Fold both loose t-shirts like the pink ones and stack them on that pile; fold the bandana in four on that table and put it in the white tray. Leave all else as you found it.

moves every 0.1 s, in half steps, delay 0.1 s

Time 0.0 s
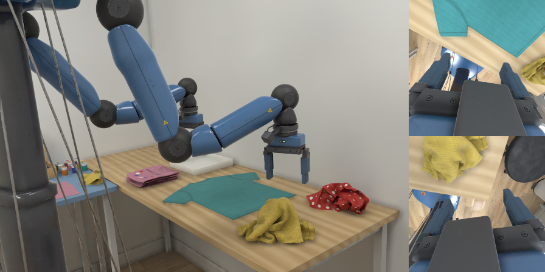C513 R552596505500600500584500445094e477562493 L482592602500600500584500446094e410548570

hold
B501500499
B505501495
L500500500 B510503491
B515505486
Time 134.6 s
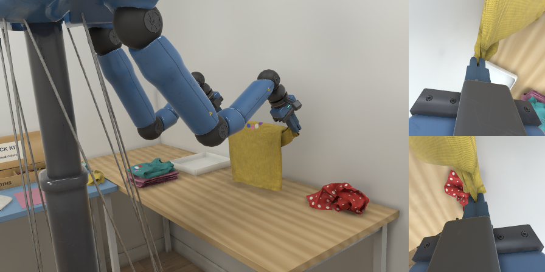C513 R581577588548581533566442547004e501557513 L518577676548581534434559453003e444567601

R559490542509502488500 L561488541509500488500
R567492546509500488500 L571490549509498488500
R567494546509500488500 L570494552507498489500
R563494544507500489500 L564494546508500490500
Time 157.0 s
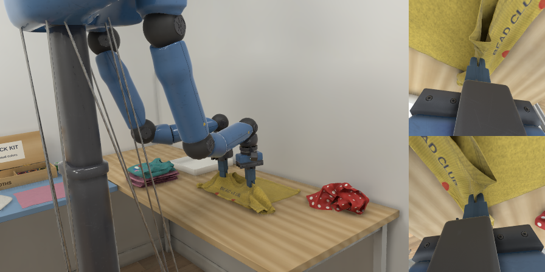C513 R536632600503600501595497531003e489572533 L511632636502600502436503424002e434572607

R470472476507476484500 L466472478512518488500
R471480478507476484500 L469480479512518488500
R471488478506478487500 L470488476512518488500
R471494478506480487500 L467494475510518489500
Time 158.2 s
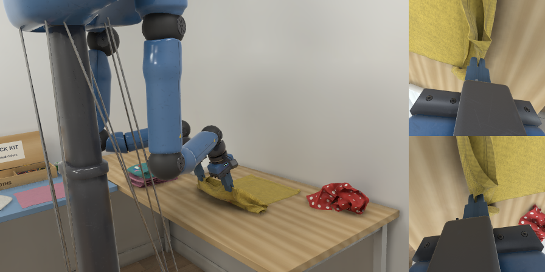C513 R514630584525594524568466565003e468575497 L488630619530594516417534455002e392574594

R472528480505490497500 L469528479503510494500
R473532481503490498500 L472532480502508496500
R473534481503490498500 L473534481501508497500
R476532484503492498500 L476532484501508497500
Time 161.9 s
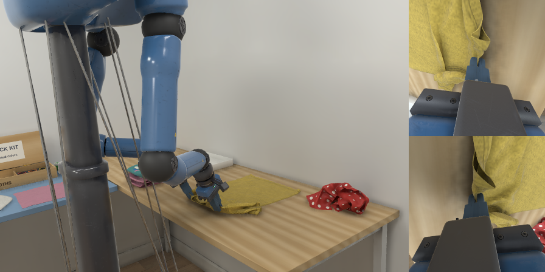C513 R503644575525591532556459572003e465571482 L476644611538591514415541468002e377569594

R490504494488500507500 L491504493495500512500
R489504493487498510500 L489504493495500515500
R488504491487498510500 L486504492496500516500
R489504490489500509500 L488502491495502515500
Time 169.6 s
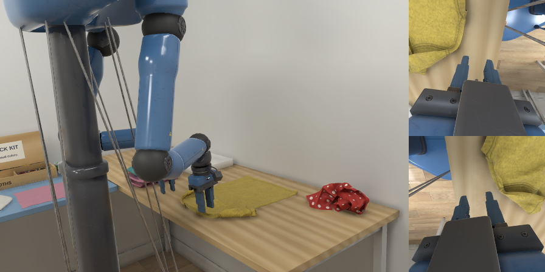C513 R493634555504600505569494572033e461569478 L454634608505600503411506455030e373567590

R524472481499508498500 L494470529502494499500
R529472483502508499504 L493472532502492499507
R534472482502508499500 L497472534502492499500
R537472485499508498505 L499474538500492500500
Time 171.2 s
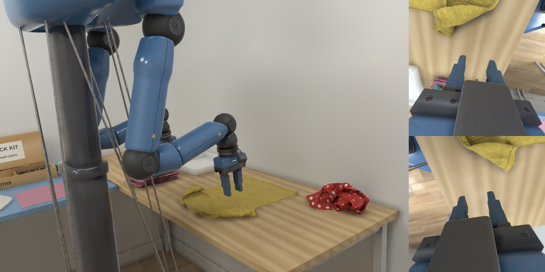C513 R516618546507600505581492558039e452571492 L455618632507600505419509442040e388571580

hold
B500500501
B500498507
B500495520
B499490535
B499486549
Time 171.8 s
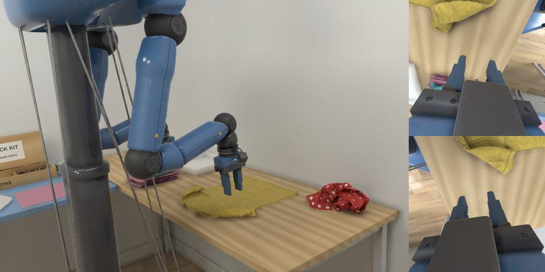C513 R516618549507600505578492562039e454571492 L452618632507600505421509439040e387571579

B499483559
B500482566
R502500499 B500481569
B499480569
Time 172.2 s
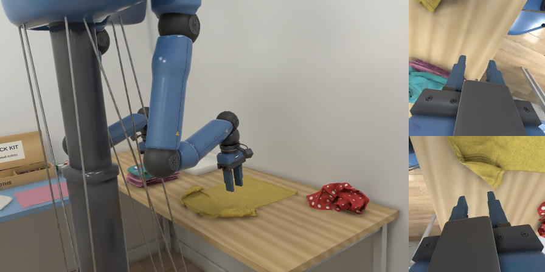C513 R518618559506600507565491575039e466571491 L439618629506600507434509425040e386571566

B499481566
B500484559
B500487549
B499490536
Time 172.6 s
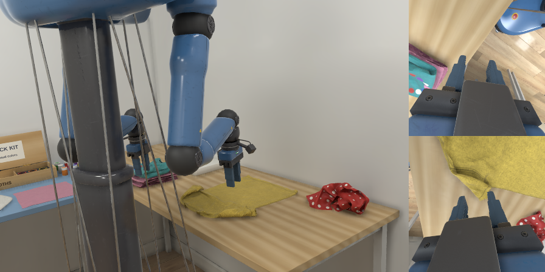C513 R518618570504600507550491586039e481571494 L427618623504600508450509414040e387571550

B499494522
hold
hold
hold
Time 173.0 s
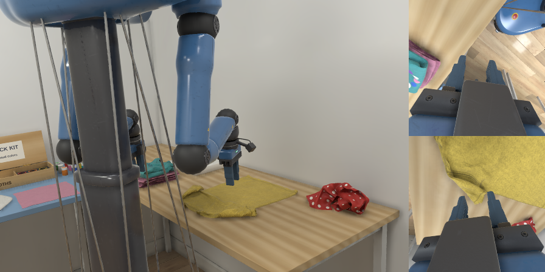C513 R517618574504600508545492589039e486571496 L424618621504600508455509411040e388571545

hold
hold
hold
R504500511500508500500 L508498502500496500500
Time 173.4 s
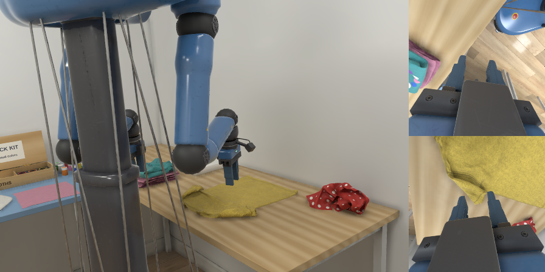C513 R517618574504600508545492589039e486571496 L424618621504600508455509411040e388571545

R506500526501516502500 L516498504500492500500
R510500541501524502500 L525498506498488501500
R512500551501530502500 L530498508497484499500
R514500555503534501500 L534498510499482498500
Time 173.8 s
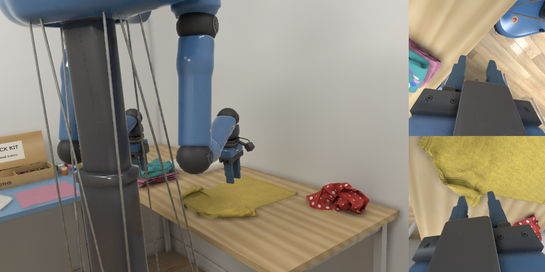C513 R519618580504600508557491582039e488573501 L428618622503600507461508408040e388572548

R515500554503534501500 L535496507498482501500
R513500553502534503500 L535496507498482501500
R513500553502534503500 L535496507499482498500
R514498555503534501500 L535496507499482498500
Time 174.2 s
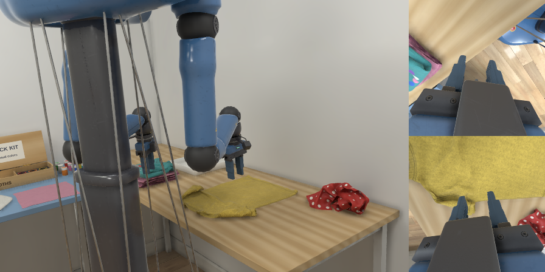C513 R522619592504600508577492564039e493575512 L436617624502600507475507404040e389574555

R514498555503534501500 L535498507497482499500
R514500555503532501500 L536496509497482499500
R514500555503532501500 L535496507497482499500
R514500555502534503500 L535496507499482498500
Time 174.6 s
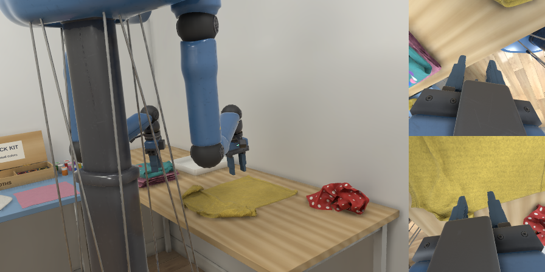C513 R525619605506599508590491542039e497576524 L443617626502600506488506401040e392575561

R513500553502534503500 L533498508500482500503
R513500553503534501500 L533496508498482501500
R513500553503534501500 L535496507497482499500
R515500554504534502500 L535496507499482498500
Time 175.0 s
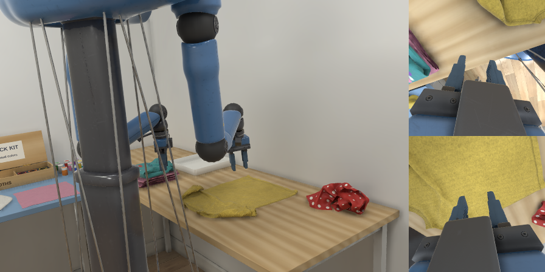C513 R528619617507599508598492516039e500575535 L451616628501600505503505400043e397576567

R515500554504532502500 L535498507499482498500
R513498553501532502500 L535496507497482499500
R513498553501534502500 L535496507497482499500
R514500555503534501500 L535496507500482500500
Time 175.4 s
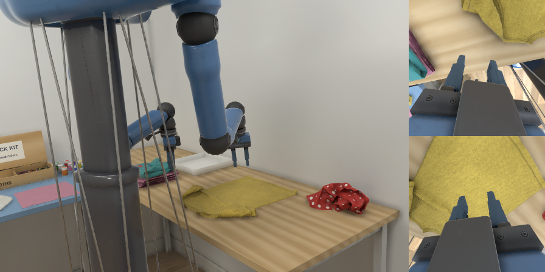C513 R531619629507599508599494491039e504572547 L459615630501600504517504401043e402576573

R514500555503534501497 L533496508500482500500
R513498553504534502500 L533496508497482499500
R513500553504534502500 L535496507497482499500
R514500552503532501500 L535496507499482498500
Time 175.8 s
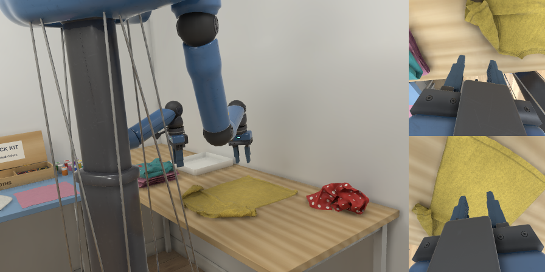C513 R534619641508599508593496465036e507568558 L466615631500600503530502405043e408575578

R514498555503532501500 L535496507499482498500
R513498553502534503500 L535498507498482501500
R513500553502534503500 L535498507498482501500
R514500555503534501500 L536496509499482498500
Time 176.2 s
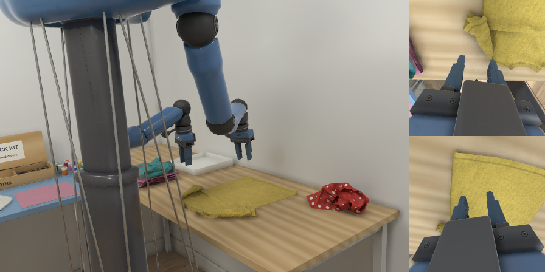C513 R537619653508599507581498442036e510561570 L474614633499600502544502410043e413574582

R513500553503532501500 L533496508499484498503
R511498547503530501500 L529496506497484499500
R510498541503526501500 L526496505498486501500
R509498532503520501500 L521498504500490500500
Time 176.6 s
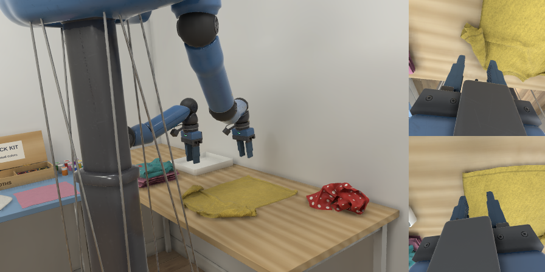C513 R540620664509599506565499424036e513551583 L481614635500600500555500416044e419573586

R506498522501512502500 L514498504499494498500
R503498510501506502500
L502498499500498500500
R499500498
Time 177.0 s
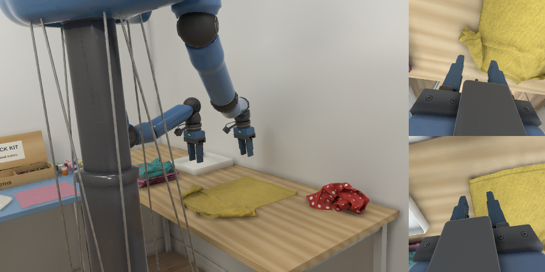C513 R541620668508599506558500419036e515545589 L484613636500600500558500419046e422572588

hold
hold
R500508500e499510498 L498508501e499510498
R500524500e500524500 L498524501e499524498
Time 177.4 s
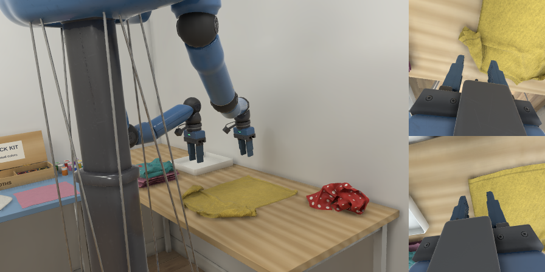C513 R541620668508599506558500419036e515545589 L484614635500600500558500419046e422572588

R499538498e498536501 L500538500e499536498
R500548500e499538503 L500548500e499540498
R500550500e500536504 L500550500e499542498
R500542500e499538503 L500542500e499540498
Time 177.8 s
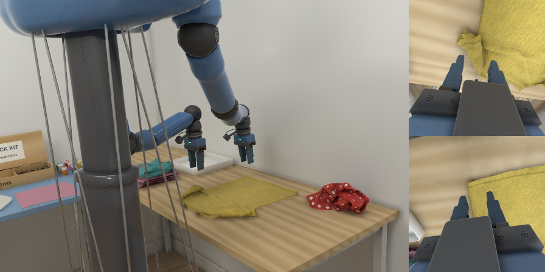C513 R541629668508599506558500419036e515551589 L484623635500600500558500419046e422579588

R500538500e500540500 L500538500e499540498
R500538500e500540500 L499538498e499540498
R500536500e500540500 L499538498e500540500
R500534500e499542498 L500536500e500540500
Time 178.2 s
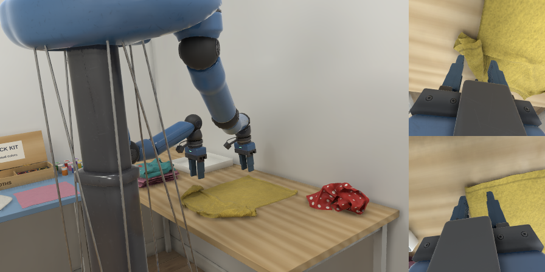C513 R541638668508599506558500419036e515560589 L484632635500600500558500419046e422588588

R500528500e498544497 L500528500e503540501
R500514500e498532497 L500512500e503526501
hold
hold
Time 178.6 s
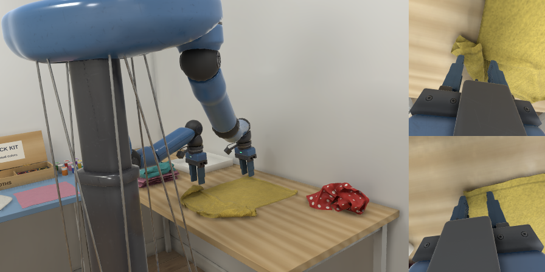C513 R541643668508599506558500419036e515569589 L484637636500600500558500419046e422595588

hold
hold
R499502498 L500506500500502500500
R497504499 L503512501500504500500
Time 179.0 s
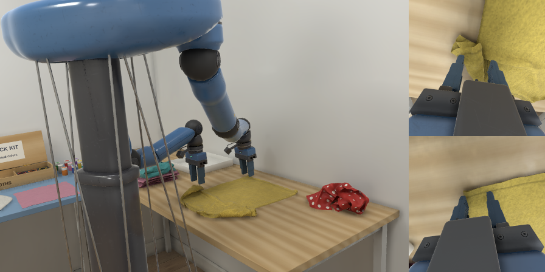C513 R541643668508599506558500419036e515568589 L484637635500600500558500419046e422595588

R497506499498500501500 L503518501500504500500
R498508501 L501522502502506499500
R498508501498500501500 L501524502502506499500
R497506499498500501500 L501524502500506500500
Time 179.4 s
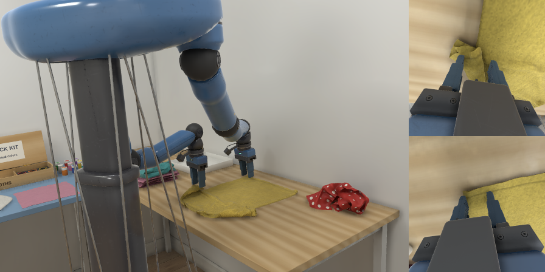C513 R540645668508600505558500419036e515567590 L484641636500600500555500416046e422595588

R497506499499500503500 L501522502500506500500
R497506499499500503500 L504518502500506500500
R500504500498500501500 L503514501
R500502500 L501510502500502500497
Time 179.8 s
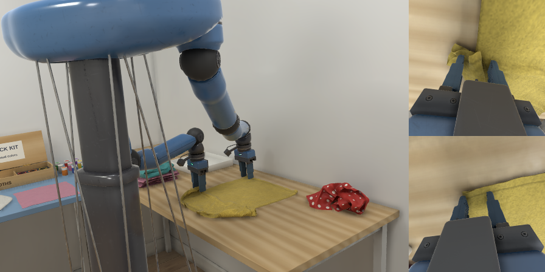C513 R540646668506600504558500419036e516566591 L485646636500600500551500414046e422595588

R500502500
hold
L500500500500500500496
hold
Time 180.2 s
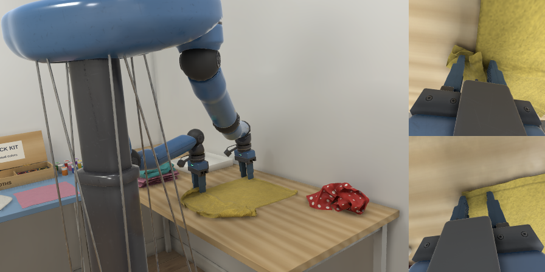C513 R540646668506600504558500419036e516565592 L485647637500600500551500414042e422595588

L499500498500500500503
hold
hold
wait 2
R500502500
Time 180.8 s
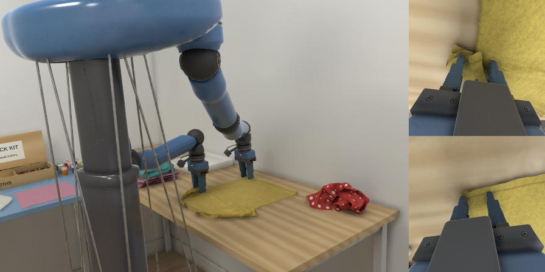C513 R540646668506600504558500419036e516565592 L485647636500600500551500414045e422595588

R500506500
R500506500
R500506500
R500506500
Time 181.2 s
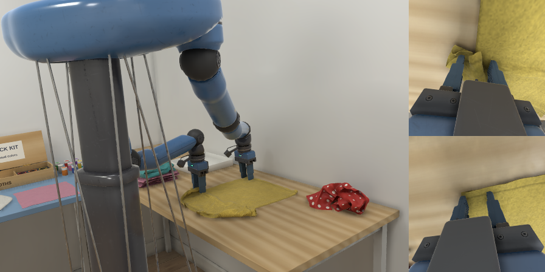C513 R540647668506600504558500419036e516564592 L485647636500600500551500414045e422595588

hold
L501500502
R500506500
hold
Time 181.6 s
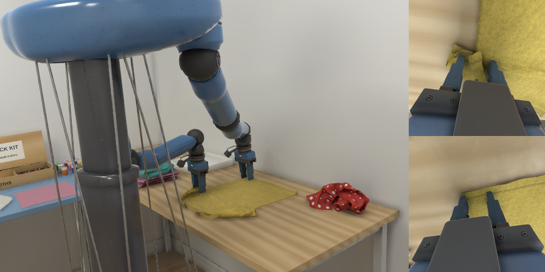C513 R540648668506600504558500419036e516563593 L484647636500600500551500414045e422595588

hold
R502506499500500500490
R502506496500500500490
R503504494500500500490
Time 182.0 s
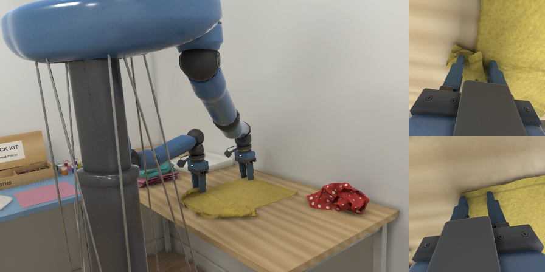C513 R540648668506600504558500419035e516562593 L484647636500600500551500414045e422595588

R503506494500500500494
R503506494500500500490
R505506492500500500490
R505506492500500500494
